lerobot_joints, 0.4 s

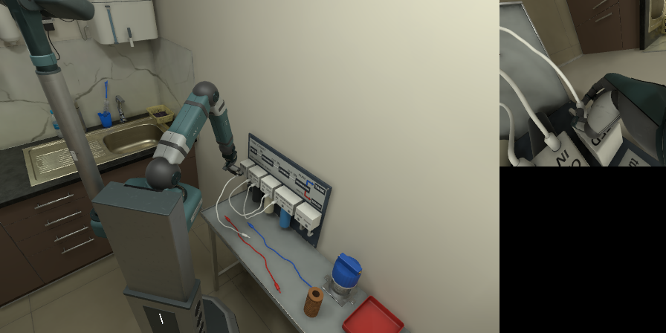R joints 13 52 109 -6 -81, 562 -147 978, 11 -64 -76, 54 68 -49, 3, tips 19 33 106, 18 58 108, 7 45 63. Torso joints 859. Base. Camera -619 -429 1933, 79 15 -59, 21 -98 3
{"j1.pos": 13.0, "j2.pos": 52.0, "j3.pos": 108.7, "j4.pos": -5.6, "j5.pos": -80.9, "grip.pos": 3, "thumb_x.pos": 19.4, "thumb_y.pos": 33.2, "thumb_z.pos": 106.4, "index_x.pos": 18.3, "index_y.pos": 57.6, "index_z.pos": 107.6, "middle_x.pos": 6.6, "middle_y.pos": 45.0, "middle_z.pos": 62.9, "t1.pos": 859.1, "forward.pos": 0.0, "left.pos": 0.0, "turn_left.pos": 0.0}

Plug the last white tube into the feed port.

{"j1.pos": 13.7, "j2.pos": 52.6, "j3.pos": 106.5, "j4.pos": -3.9, "j5.pos": -81.0, "grip.pos": 0, "thumb_x.pos": 20.4, "thumb_y.pos": 56.2, "thumb_z.pos": 91.4, "index_x.pos": 23.4, "index_y.pos": 35.6, "index_z.pos": 91.6, "middle_x.pos": 6.6, "middle_y.pos": 44.3, "middle_z.pos": 62.9, "t1.pos": 859.1, "forward.pos": 0.0, "left.pos": 0.0, "turn_left.pos": 0.0}
